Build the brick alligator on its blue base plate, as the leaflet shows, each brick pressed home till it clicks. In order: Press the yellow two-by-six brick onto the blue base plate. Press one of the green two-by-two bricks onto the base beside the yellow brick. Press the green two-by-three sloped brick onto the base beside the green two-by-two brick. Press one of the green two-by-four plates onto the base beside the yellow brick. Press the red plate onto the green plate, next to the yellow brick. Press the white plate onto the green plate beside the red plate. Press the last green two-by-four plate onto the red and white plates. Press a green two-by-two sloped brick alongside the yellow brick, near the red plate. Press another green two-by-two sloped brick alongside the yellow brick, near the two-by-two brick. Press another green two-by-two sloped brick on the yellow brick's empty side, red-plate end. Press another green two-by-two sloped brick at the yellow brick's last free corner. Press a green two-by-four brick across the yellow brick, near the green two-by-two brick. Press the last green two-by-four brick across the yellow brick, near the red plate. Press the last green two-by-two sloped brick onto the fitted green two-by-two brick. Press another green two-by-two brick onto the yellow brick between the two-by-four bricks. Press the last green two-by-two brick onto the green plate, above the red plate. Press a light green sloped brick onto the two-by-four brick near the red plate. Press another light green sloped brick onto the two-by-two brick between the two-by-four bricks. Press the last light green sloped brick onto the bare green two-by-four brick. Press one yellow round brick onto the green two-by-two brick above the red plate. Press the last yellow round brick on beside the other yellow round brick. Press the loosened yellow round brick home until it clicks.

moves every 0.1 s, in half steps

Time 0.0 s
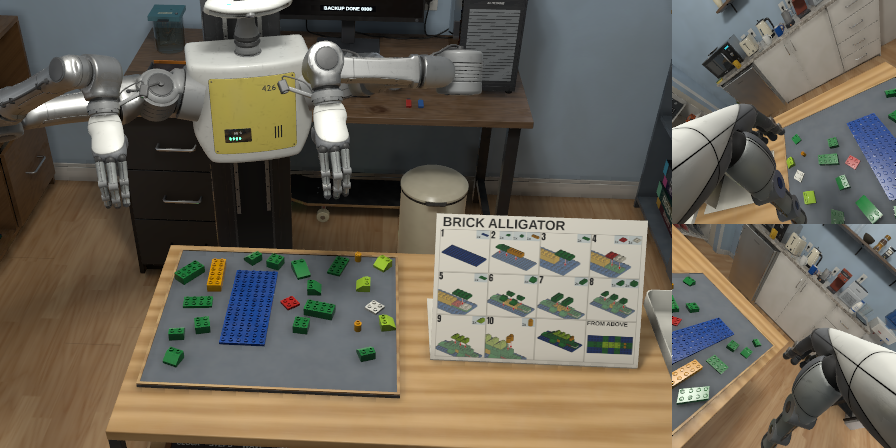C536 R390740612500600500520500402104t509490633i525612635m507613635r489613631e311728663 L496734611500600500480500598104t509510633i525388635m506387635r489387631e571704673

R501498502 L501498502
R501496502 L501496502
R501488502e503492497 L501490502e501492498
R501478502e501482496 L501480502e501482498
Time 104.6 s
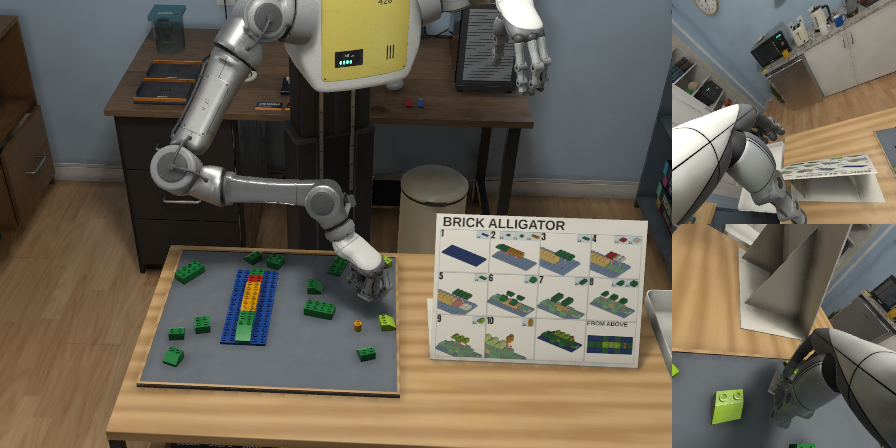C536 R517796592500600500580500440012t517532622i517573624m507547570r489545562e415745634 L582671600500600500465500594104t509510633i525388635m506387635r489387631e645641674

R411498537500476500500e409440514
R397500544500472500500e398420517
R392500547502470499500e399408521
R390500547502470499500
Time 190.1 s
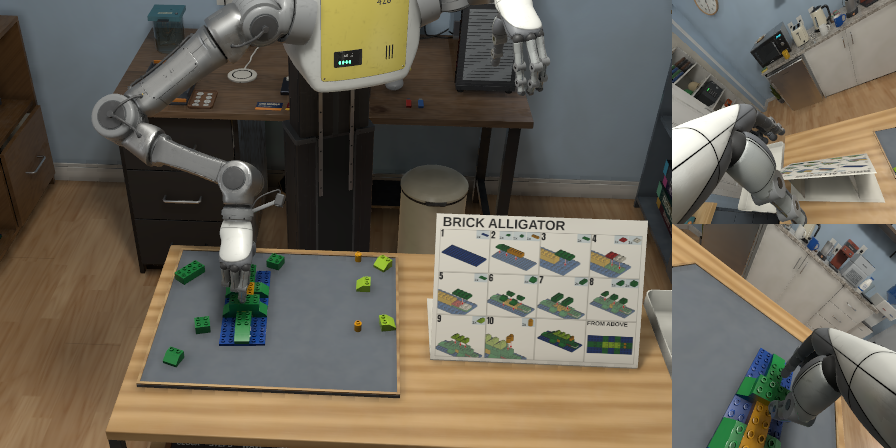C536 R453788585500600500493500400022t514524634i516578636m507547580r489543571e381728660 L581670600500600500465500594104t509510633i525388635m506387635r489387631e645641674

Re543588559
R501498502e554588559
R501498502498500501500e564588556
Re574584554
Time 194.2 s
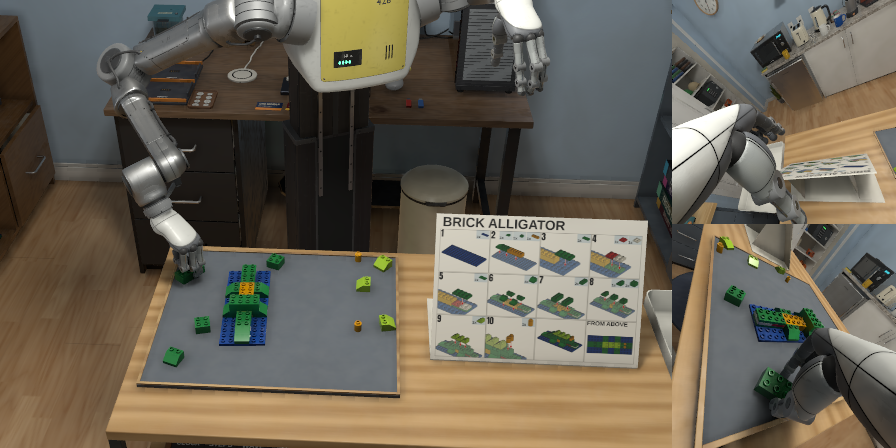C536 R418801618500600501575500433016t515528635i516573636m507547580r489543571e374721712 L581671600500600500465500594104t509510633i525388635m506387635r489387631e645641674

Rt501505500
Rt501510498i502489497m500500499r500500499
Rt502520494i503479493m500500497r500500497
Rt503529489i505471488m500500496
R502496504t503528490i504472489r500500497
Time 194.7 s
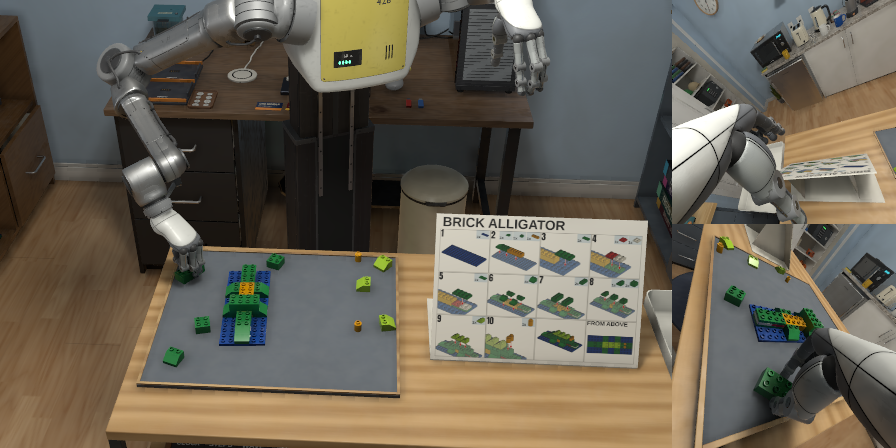C536 R418801618500600501575500433014t515529634i518571636m507547577r489543569e374721712 L581671600500600500465500594104t509510633i525388635m506387635r489387631e645641674

R504484500498504501500t503529490i503471489m500500497r500500497
R514468496498508501500t503529490m500500497r500500497
R533456486500522500500t503529490m500500497r500500497
R555454476500536500500t503529490m500500497r500501497
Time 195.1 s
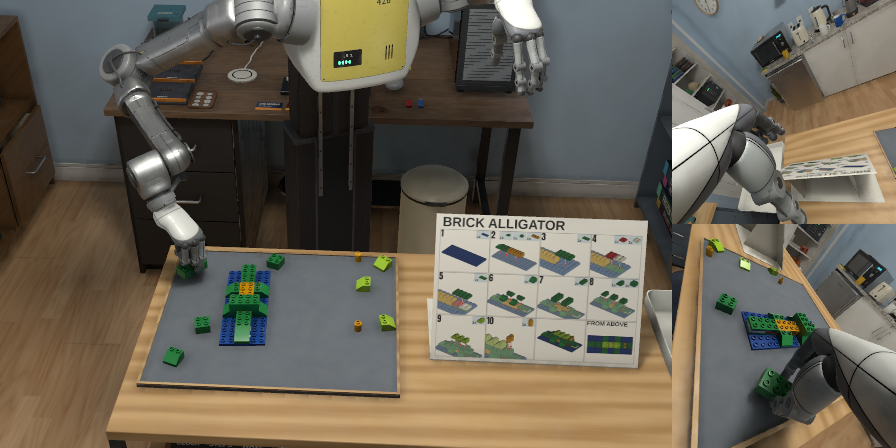C536 R421796617500600500569500428013t515529634i516571635m507547574r489543565e376724714 L581670600500600500465500594104t509510633i525388635m506387635r489387631e645641674

R572468466500548500500t503529490m500500497r500501497
R582486459500556500500t503529490m500500497r500501497e616640492
R588496456498560501500t503529490m500500497r500501498
R589498458499560503500t503529490m500501498
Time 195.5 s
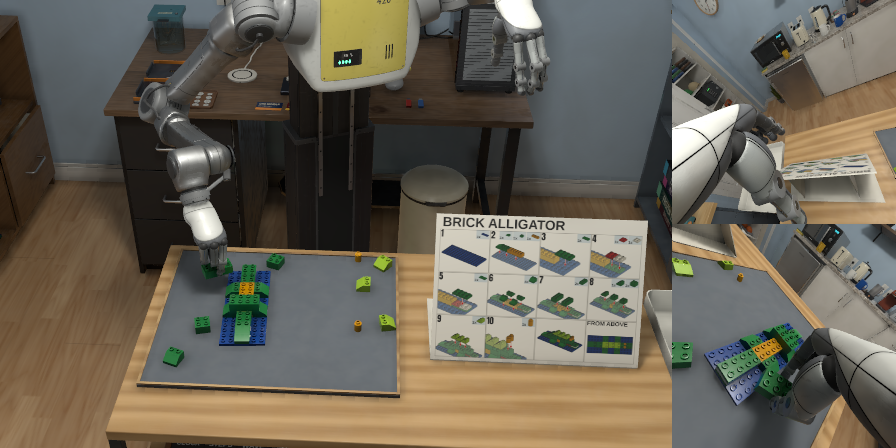C536 R438792608500600501535500406013t515529634i516571635m507547570r489545561e399751713 L581670600500600500465500594104t509510633i525388635m506387635r489387631e645641674

R580498463499552503500t503529490m500501498r500502499
R567500468498542501500t503529490m500501499
R544502481500528500500t503529490
R523502492500514500500t503529490
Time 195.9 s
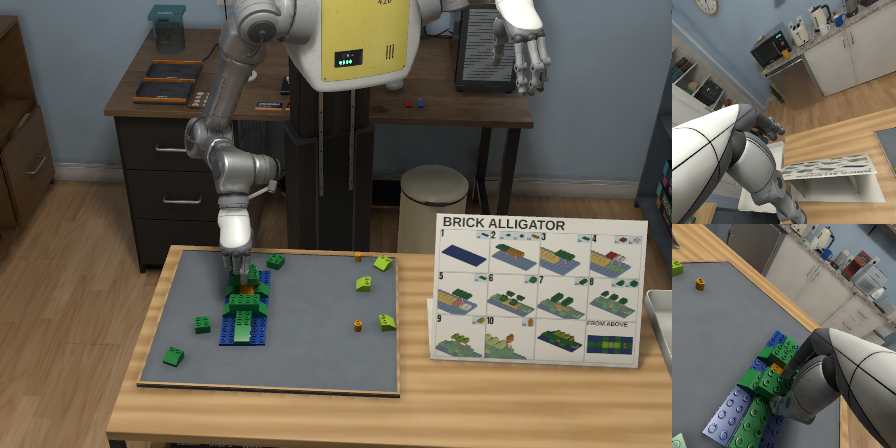C536 R452792601500600500503500400014t515529634i516571635m507548568r489547560e422767705 L582671600500600500465500594104t509510633i525388635m506387635r489387631e645641674

R506502499t502529490
Rt502529490
Rt502529490
Rt502529490
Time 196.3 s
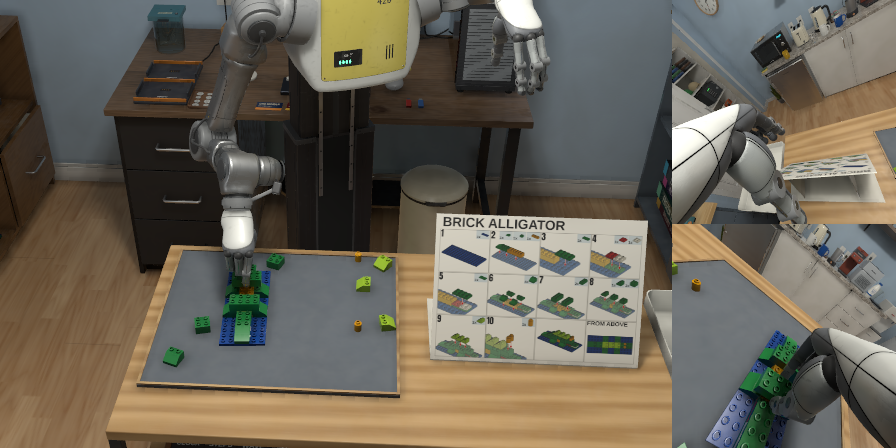C536 R453792601500600500502500400014t515529634i516571635m507548568r489547560e424767705 L582670600500600500465500594104t509510633i525388635m506387635r489387631e645641674

Rt502529490
Rt502529490
R498500501t502529490
Rt502529490
Rt502529490
Rt502529490
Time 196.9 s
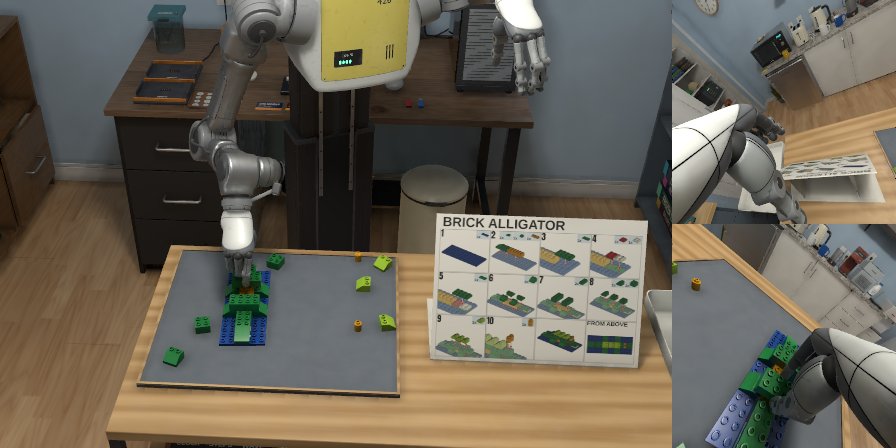C536 R453792601500600500502500400014t515529634i516571635m507548568r489547560e424767705 L582671600500600500465500594104t509510633i525388635m506387635r489387631e645641674

Rt502529490
Rt502529490
R498500501498502501500t502529490
R498502501499504503500t502529490
R500504500499504503500t502529490
R500504500t502529490
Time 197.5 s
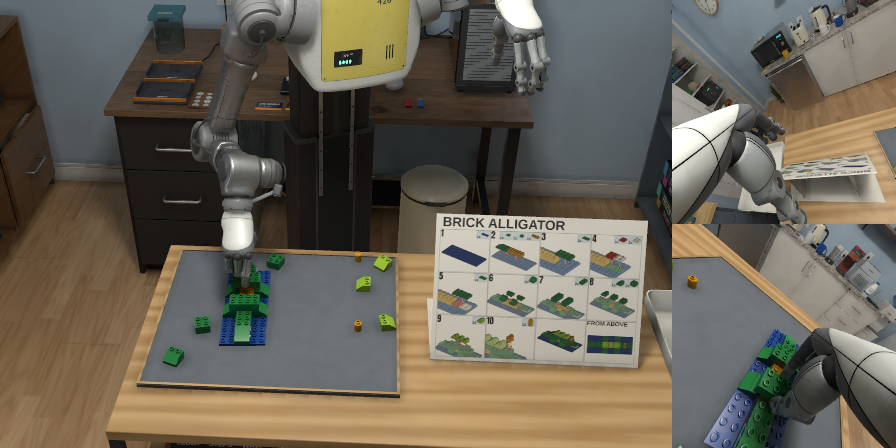C536 R452793601499600500500500400014t515529634i516571636m507548568r489547560e425768705 L582671600500600500465500594104t509510633i525388635m506387635r489387631e645641674

R501506502t502529490
R499508503t502529490
R499506503t502529490
Rt502529490
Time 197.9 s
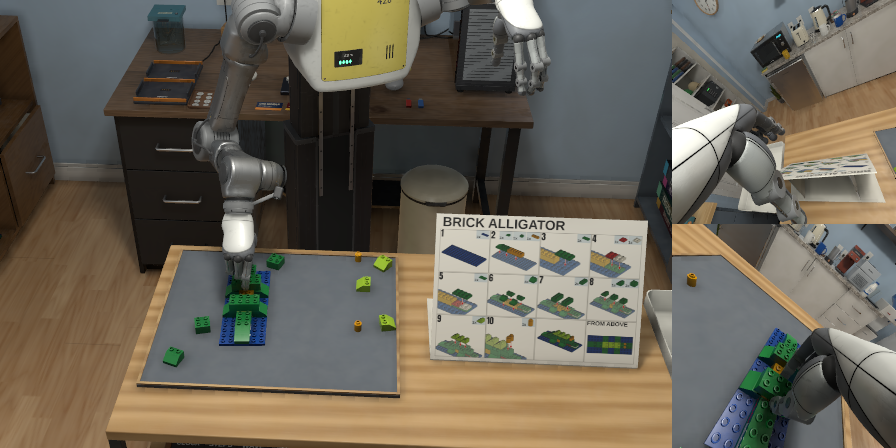C536 R453794600499600499499499400014t515529634i517571635m507548568r489547560e426768706 L582671600500600500465500594104t509510633i525388635m506387635r489387631e645641674

Rt502529490
Rt502529490
Rt502529490
Rt502529490
R498504501t502529490
R500506500t502529490
R498508501t502529490
R498512501t502529490
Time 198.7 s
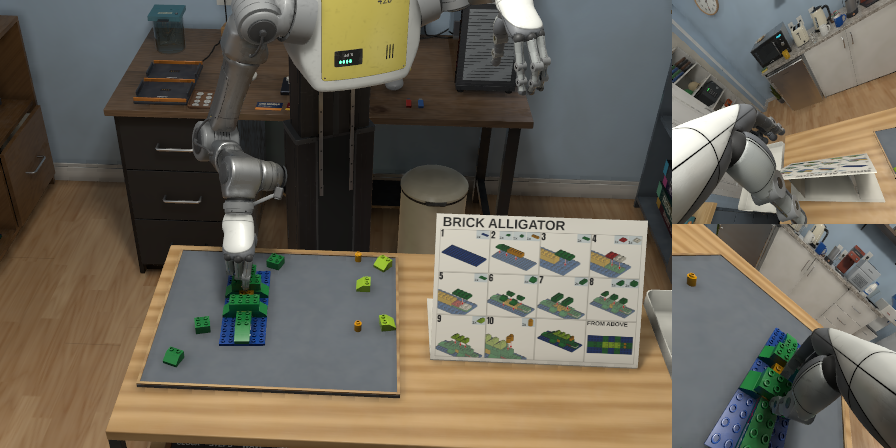C536 R453794600499600499499499400014t515529634i517570635m507548568r489547560e426768706 L582670601500600500465500594104t509510633i525388635m506387635r489387631e645641674

R498514501t502529490
R498516501t502529490
Rt502529490
Rt503529490
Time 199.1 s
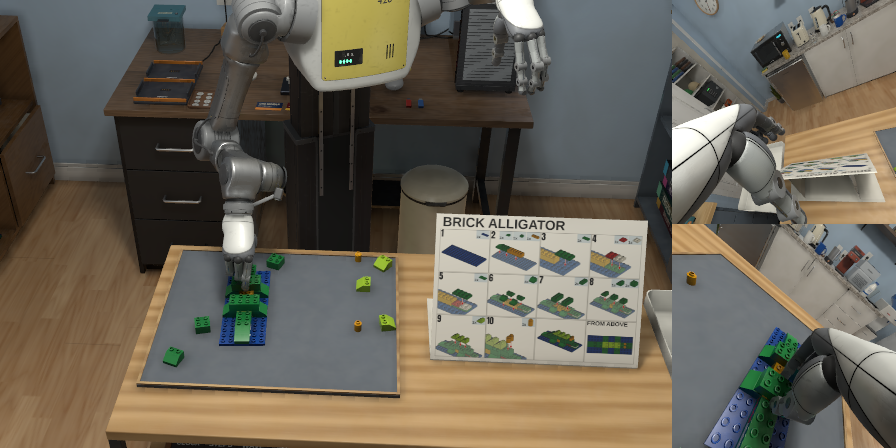C536 R452795600499600499499499400014t515529634i517570635m507548568r489547560e426768706 L582671601500600500465500594104t509510633i525388635m506387635r489387631e645641674

Rt503529490
Rt503529490
R499508503t503529490
R499500503t503529490
R501498502t501515496i502485495
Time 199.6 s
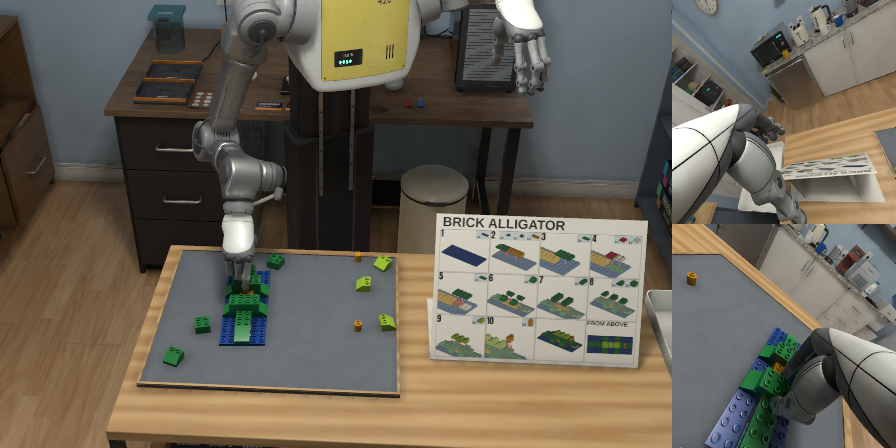C536 R452795600499600500499500400014t515529634i517570635m507548568r489547560e426768706 L582671600500600500465500594104t509510633i525388635m506387635r489387631e645641674

R501498502t500499500i500499500
Ri500501500
hold
Rt500500499i500501500
Rt500499500
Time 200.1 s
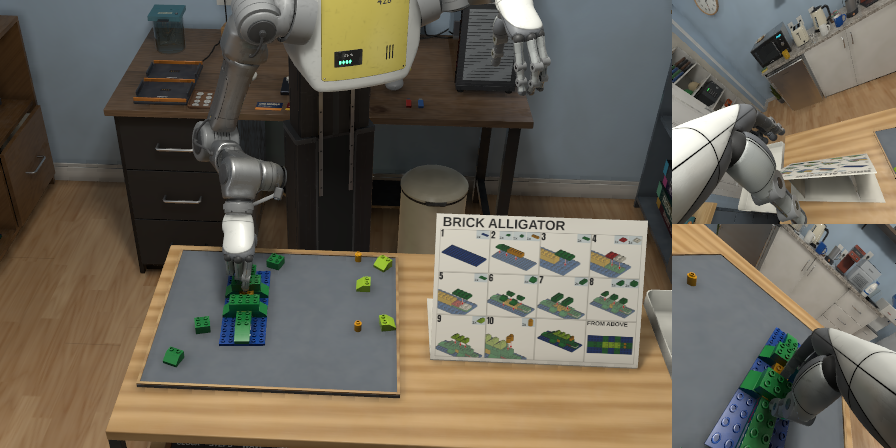C536 R453795600499600500499500400018t515526634i516573636m507548568r489547560e426768706 L582670600500600500465500594104t509510633i525388635m506387635r489387631e645641674

Rt499496500i500504500m500500501
Ri500505499m500499506r500498505
Rt500499500i500504500r500497507
Ri500501500m500500507r500497507
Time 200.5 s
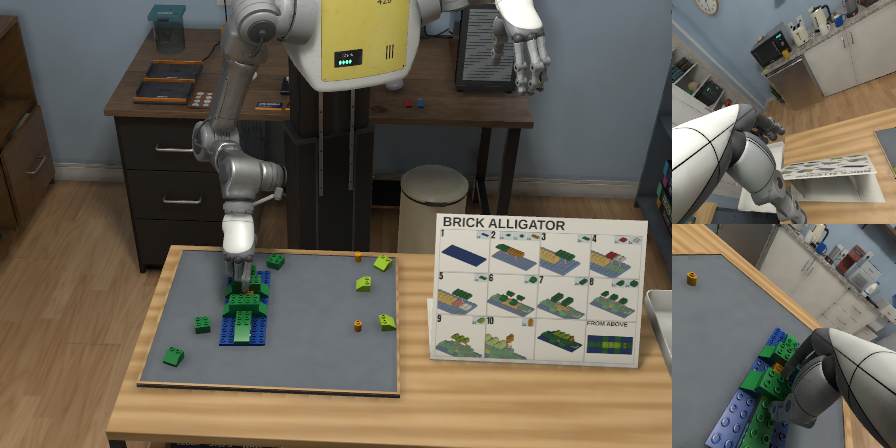C536 R453795600499600500499500400023t514524634i516578635m507547573r489544566e426768706 L582671600500600500465500594104t509510633i525388635m506387635r489387631e645641674

R498490501m500500506r500499506
R498476501m500500505
R499472503
R500476504501500497500m500500502r500500501
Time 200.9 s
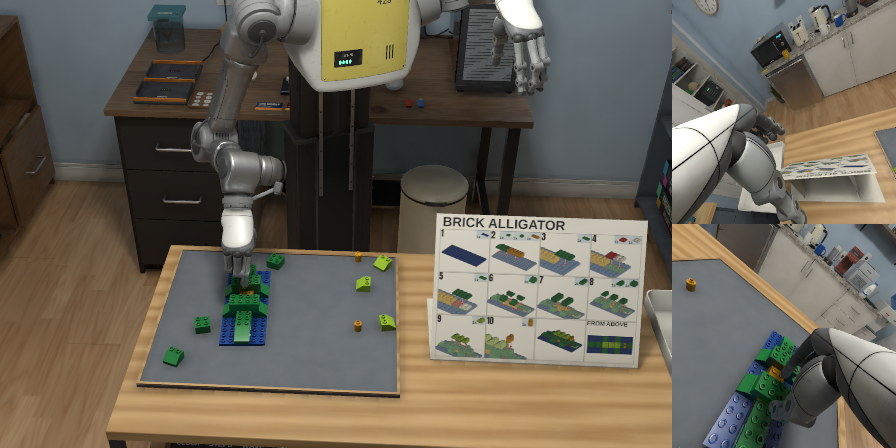C536 R452791600499600499499499400022t514524634i516577636m507547579r489543571e425768705 L582671600500600500465500594104t509510633i525388635m506387635r489387631e645641674

R499482503t501503500i500496500
R501488502t501504500i500495500
R501492502t501504500i500495500
Rt501504500i500495500
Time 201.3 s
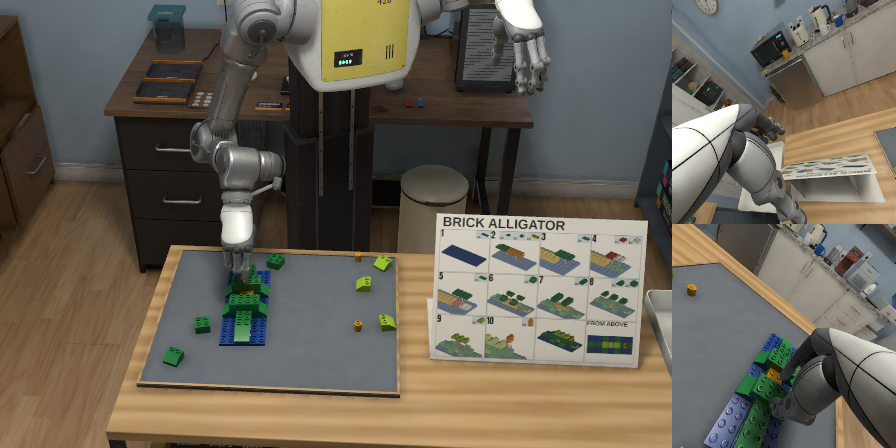C536 R453788601500600500499500400015t515528634i516572636m507547580r489543571e425768704 L582671600500600500465500594104t509510633i525388635m506387635r489387631e645641674

Ri500495500
R498500501t500503500i500494500
Rt500503500i500494500
R501502502t501503500i501494500
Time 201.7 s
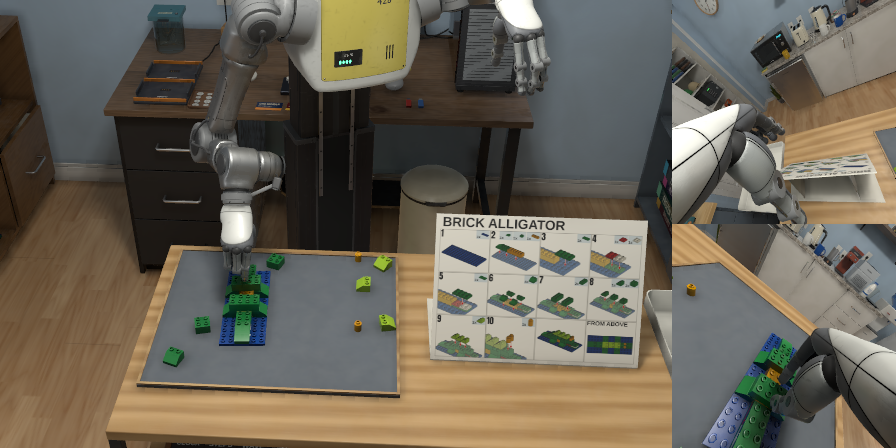C536 R452788601500600500499500400008t515532634i517565636m507547580r489543571e425768703 L582671600500600500465500594104t509510633i525388635m506387635r489387631e645641674

R501502502t501503500i501494500
Rt501504500i501494500
R499502503i500494500
Rt501504500i501494499
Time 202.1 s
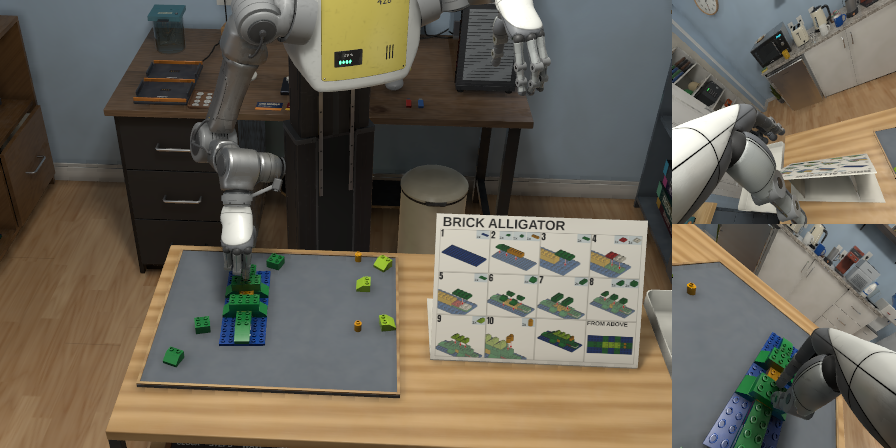C536 R452789601500600500499500400001t516536634i517558636m507547580r489543571e425768704 L582671600500600500465500594104t509510633i525388635m506387635r489387631e645641674

R499502503t501504500
R501502502i500498500
R501504502t501504500
R501504502
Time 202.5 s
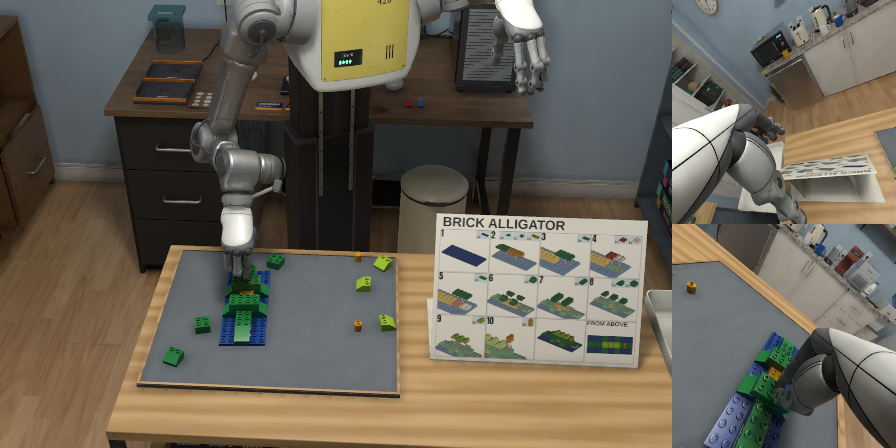C536 R453790601500600500499500400000t517540634i518555636m507547580r489543571e425768704 L582671600500600500465500594104t509510633i525388635m506387635r489387631e645641674

R499510503t500504501
R499524503t501504500
R499534503t501505500
R498540505t501508497i501495498
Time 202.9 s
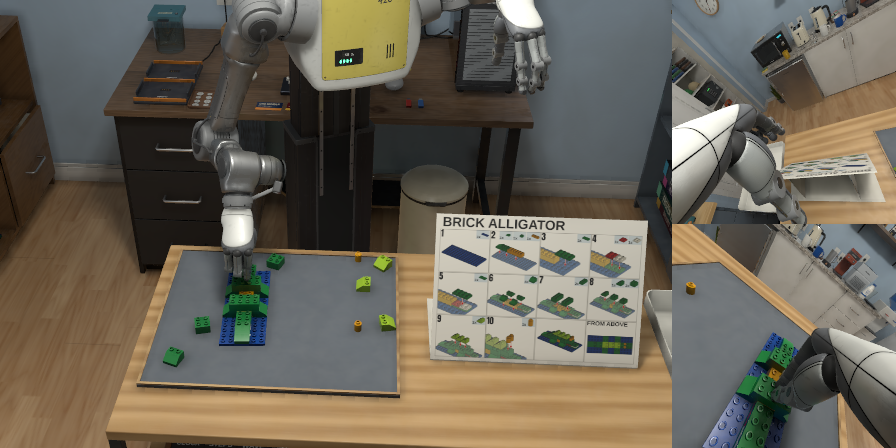C536 R453791600500600498499498400000t517540635i518554635m507547580r489543571e425768705 L582670601500600500465500594104t509510633i525388635m506387635r489387631e645641674

R498544505t502519493i503485494m500500497r500500497
Rt504529487i505475488
R498536505t504531486i505474486m500500496r500500497
R497520504t504531486m500500497r500500497
